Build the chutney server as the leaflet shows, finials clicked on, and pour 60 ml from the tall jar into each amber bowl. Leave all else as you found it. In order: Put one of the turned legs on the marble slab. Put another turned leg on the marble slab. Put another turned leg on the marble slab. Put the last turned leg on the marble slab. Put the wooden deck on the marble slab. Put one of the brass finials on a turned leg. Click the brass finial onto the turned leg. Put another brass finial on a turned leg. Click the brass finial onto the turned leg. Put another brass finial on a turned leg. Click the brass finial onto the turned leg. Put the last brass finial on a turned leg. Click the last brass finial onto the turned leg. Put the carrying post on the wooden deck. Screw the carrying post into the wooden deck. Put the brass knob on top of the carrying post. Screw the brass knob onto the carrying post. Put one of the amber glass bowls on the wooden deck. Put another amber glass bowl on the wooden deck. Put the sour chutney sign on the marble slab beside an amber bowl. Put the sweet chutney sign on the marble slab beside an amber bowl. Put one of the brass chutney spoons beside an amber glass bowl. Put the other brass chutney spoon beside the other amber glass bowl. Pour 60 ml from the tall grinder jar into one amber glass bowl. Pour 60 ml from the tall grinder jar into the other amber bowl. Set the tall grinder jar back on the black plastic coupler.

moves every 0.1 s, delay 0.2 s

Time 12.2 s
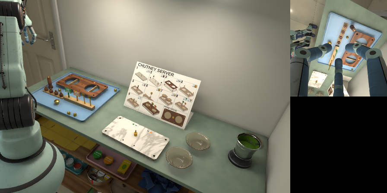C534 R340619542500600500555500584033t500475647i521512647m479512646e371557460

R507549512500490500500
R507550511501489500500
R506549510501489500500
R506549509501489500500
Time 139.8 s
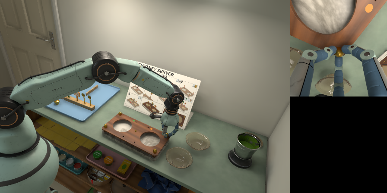C534 R542690448500600500552500586013t500487647i514508647m488507646e467588429

Rt500498500i502501500m498501500
Rt500496500i503502500m496502500
Rt500495499i504502499
Rm497502500
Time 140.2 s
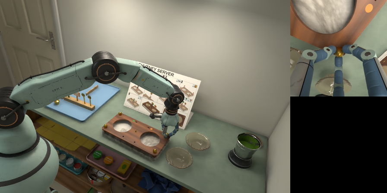C534 R542690448500600500552500586018t500484647i516509647m485508646e467588429

Rt500497500i501500500m499501500
hold
R500496500
R500488500
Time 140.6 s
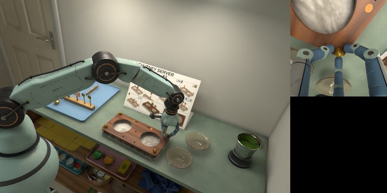C534 R542690448500600500552500586024t500480647i518510647m483510646e467588429

R500487500
R500493500
hold
hold
